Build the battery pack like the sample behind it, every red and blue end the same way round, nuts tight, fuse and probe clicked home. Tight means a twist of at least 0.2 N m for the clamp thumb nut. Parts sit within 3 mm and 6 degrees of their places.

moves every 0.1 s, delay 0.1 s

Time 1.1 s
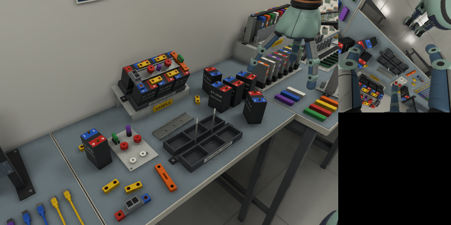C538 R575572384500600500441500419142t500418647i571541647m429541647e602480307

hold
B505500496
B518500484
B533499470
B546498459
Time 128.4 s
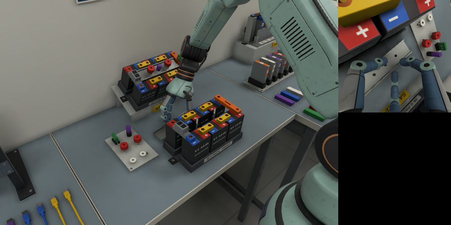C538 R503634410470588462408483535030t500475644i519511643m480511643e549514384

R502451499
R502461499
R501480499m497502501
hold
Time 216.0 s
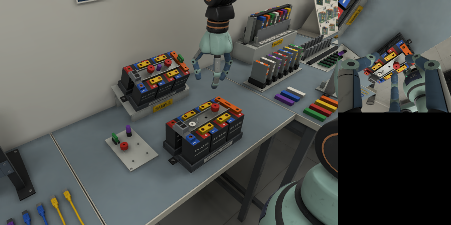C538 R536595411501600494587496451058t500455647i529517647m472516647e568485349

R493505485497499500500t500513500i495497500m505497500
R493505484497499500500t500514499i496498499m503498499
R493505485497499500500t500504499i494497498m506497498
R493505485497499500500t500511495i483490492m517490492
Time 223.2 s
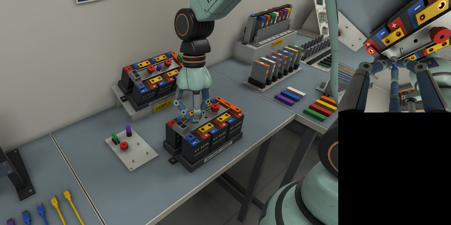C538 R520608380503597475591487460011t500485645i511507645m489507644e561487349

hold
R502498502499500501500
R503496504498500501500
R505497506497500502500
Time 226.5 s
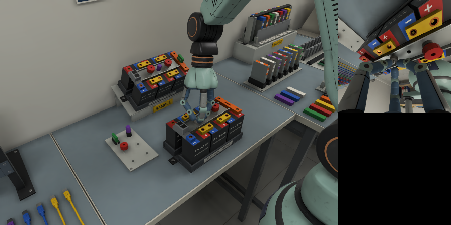C538 R524612385497594466591489460013t500485645i512507645m488507645e560490356

Ri506503501
hold
hold
R500498500
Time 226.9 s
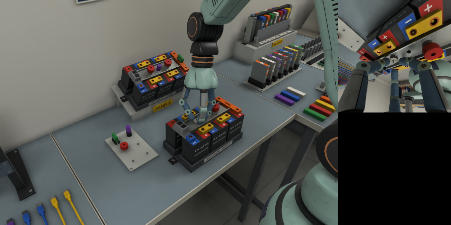C538 R524612385497594466591489460026t500479646i518510646m482510646e560490356

R500495500
R500489500
R498484500502500500500
R493482498508500500500
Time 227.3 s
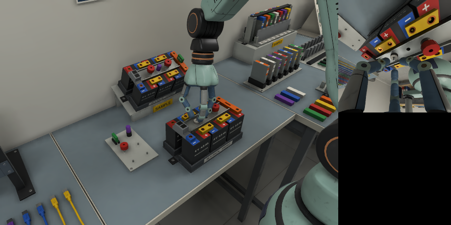C538 R524609385497594467591489460026t500479646i518510646m482511647e561489355

R487484497513500499500
R482489496517500498500
R480493497518501498500
R484496498515501499500
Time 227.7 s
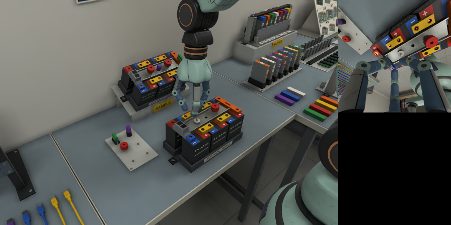C538 R518603385499599487591495458026t500479646i518510646m482511647e564485346

R489498498511500500500
R495499499
hold
hold
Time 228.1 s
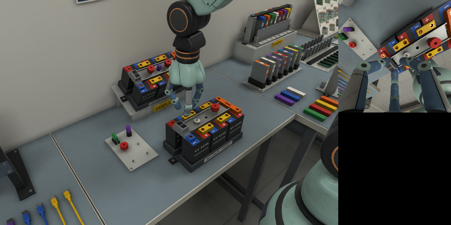C538 R514602385500600500591500458026t500479646i518511646m482511647e565484342

Rt500499501i501501501m499500501
R500500500t500488504i510506504m490506504
Rt500468506i528516506m472516506
Rt500450501i543525501m457525501
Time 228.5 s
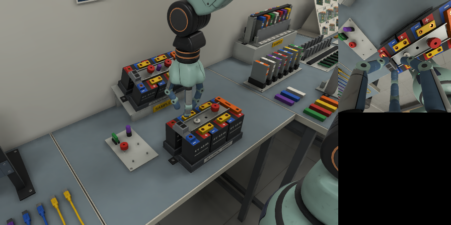C538 R514602385500600500591500458039t500472649i524514649m477514649e565484342

Rt500453496i542524496m458524496
Rt500470494i528516494m472516494
hold
hold
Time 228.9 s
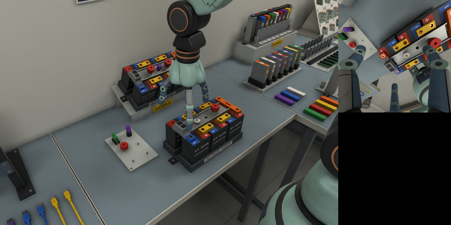C538 R514602385500600499591500458142t500421647i568539648m432539648e565484342

Rm498501499
Rt500499500
R499498500500499500500t500510501i492496500m508496500
R498494500500496500500t500513500i490494500m510494500
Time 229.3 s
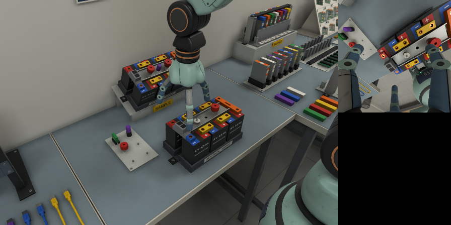C538 R514602385500600499591500458142t500418647i570541647m430541647e565484342

R496493500500491500500i491495500m509494500
R493496499500485500500t500507499i491495499m509495499
R490499499500480500500t500505500i491495500m509495500
R488502499500476500500t500505500i491495500m509495500
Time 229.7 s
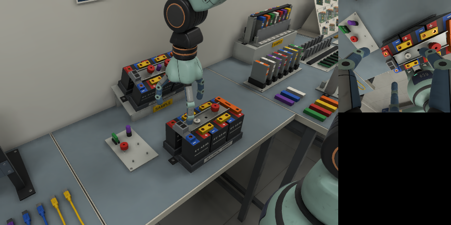C538 R511600385500600500596500474117t500433647i557533647m443533647e565484341

R487503499500473500500t500506500i490494500m510494500
R485504499500471500500t500507500i491494500m510494500
R485504499500470500500t500508500i491494500m510494500
R485504499500470500500t500508500i490494498m510494498
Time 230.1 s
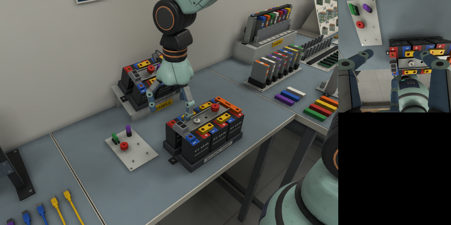C538 R506601384501600500599499514094t500441647i546526647m455526647e561485343

R485503499500470501500t500508500i490494495m510494494
R485503499500470501500t500508500i489494491m510494490
R485504499500470500500t500508500i488494488m511494488
R484504499500470500500t500511494i490495490m510494491
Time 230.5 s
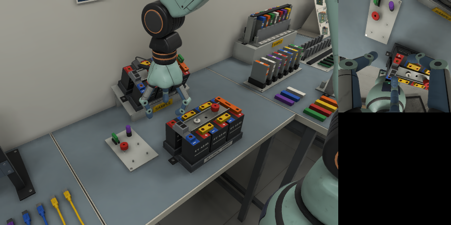C538 R499603384500600500583500556067t500451647i532518640m468518639e557487345

R485504499500470500500t500512491i492496495m508496496
R485504499500469500500t500512488i498499498m503499498
R485504499500470500500t500512491i497498500m502499500
R485503499500470501500t500509495m501499500
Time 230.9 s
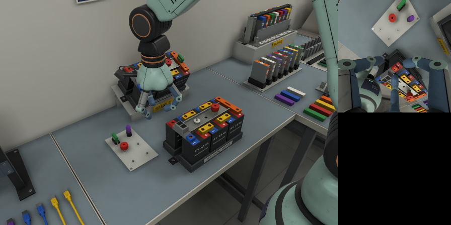C538 R492605384501600500549500587044t500466636i524514633m476514633e552490347

R485504499500469501500t500503501i498498499m502498499
R485503499500470500500t500497503i495497497m506497497
R485504499500470500500t500496501i500500499m501500500
R485504499500470500500t500501497i501501501m499501501
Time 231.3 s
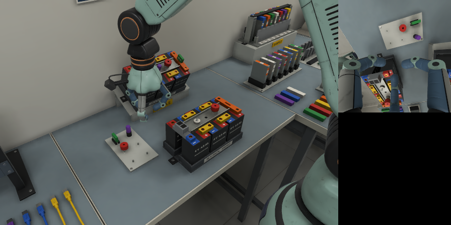C538 R486606384500600500506500600036t500469636i521512631m480512631e547492348

R485504499500469500500t500503497
R485503499500469500500t500503498
R485503499500470500500t500503499
R485504499500470500500
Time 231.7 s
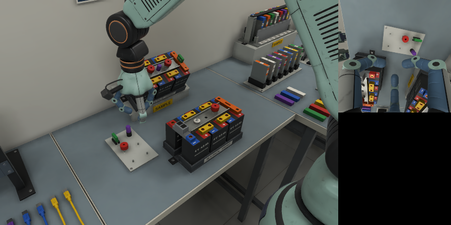C538 R479608384501600500461500592037t500472633i522513633m478513633e543495350

R485504499499470500500t500502500
R485504499499470500500
R485507499500470501500
R485513499500470501500
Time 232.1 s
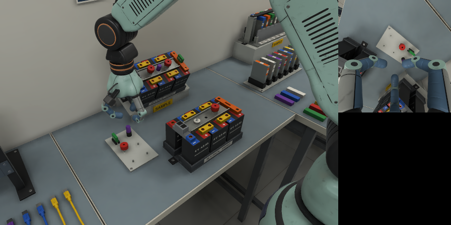C538 R473610384501600499425501566036t500474633i522513633m478513633e538499351

R486520499500471500500
R488527499500475500500
R490532499500480500500
R494534499500487501500
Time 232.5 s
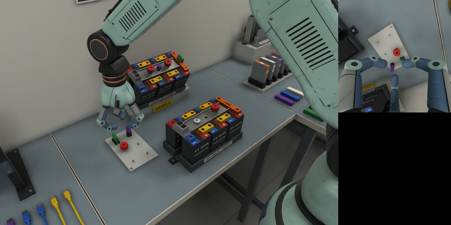C538 R467619383501600499405501531036t500474633i522513633m478513633e531504353

R496532500500493501500
R498525500501497500500
R500517500501499500500
hold
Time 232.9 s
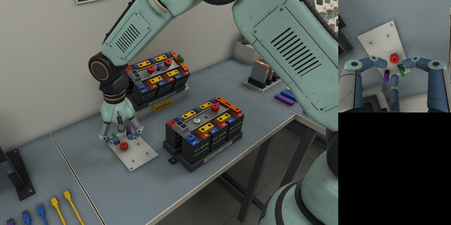C538 R466631383501600500402501521036t500474633i522513633m478513633e525511356

hold
R500500500
hold
hold
R500506500
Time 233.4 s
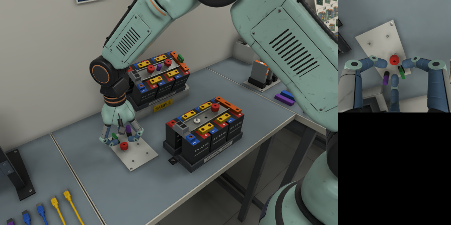C538 R466633383500600500402500521036t500474633i522513633m478513633e524512356

R500512500
R500517501
R500518501500499501500t500505500i496497500m504497500
R500516500
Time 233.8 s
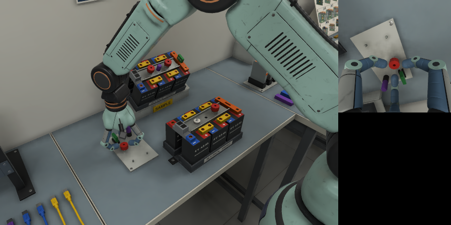C538 R466638383500600500402500521036t500474633i522513633m478513633e523514357

R500511500i496497500m504497500
R500506500t500503500i495498500m504497500
Rt500503500i495498500m504498500
Rt500503500i495498500m505498500
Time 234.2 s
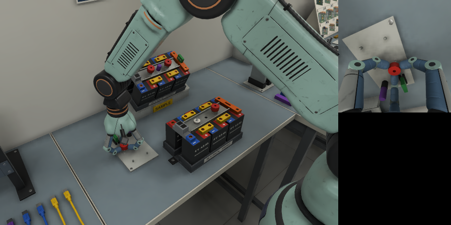C538 R466642383499600500402499520024t500480633i517510633m483510633e521517358

Rt500499499i499499499m501500499
Rt500502498i496497497m504498497
Rt500504496i492496494m508496494
R500498500t500506497i491495494m509495494
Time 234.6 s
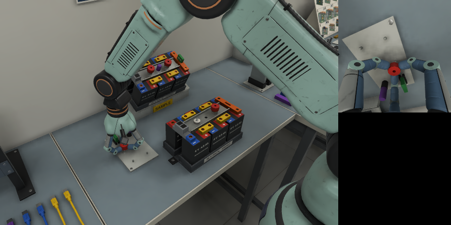C538 R466642383499600500402499520022t500480632i516509633m484509632e521517358

R500489500
R501478500i492496495
R503464500500497500500
R507454500500493500500
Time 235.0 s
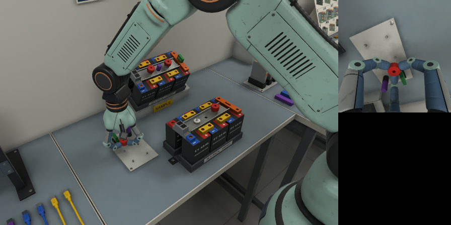C538 R466636383499600500402499520020t500481632i515508632m485508632e523514357

R513450501500486499500
R520454502500478499500
R525465503499470499500
R529477502499465499500
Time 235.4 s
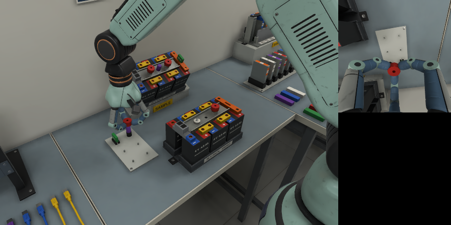C538 R472616384499600500400499494020t500481632i515508632m485508632e534502353

R531487503500463499500
R531493503500464500500
R531496503500464500500
R531496503500464499500
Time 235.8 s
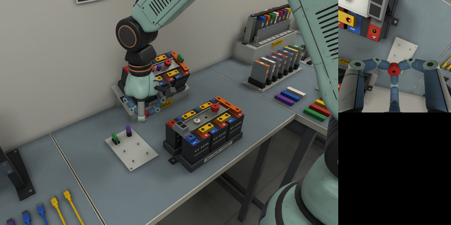C538 R486610384499600499417499444020t500481632i515508632m485508632e544495350

R530495502500463499500
R530495502500463499500
R531495503500463500500
R532495503500463500500t500505497m507495496
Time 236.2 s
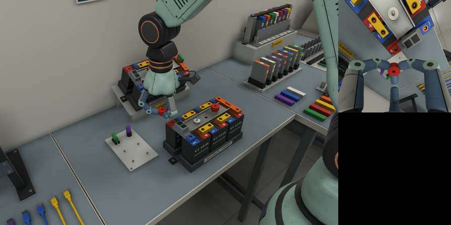C538 R499608385500600499459499409020t500481632i515508632m485508632e553490348

R531495503500463499500
R531496502500464499500
R530496502500464500500
R529496503500465500500
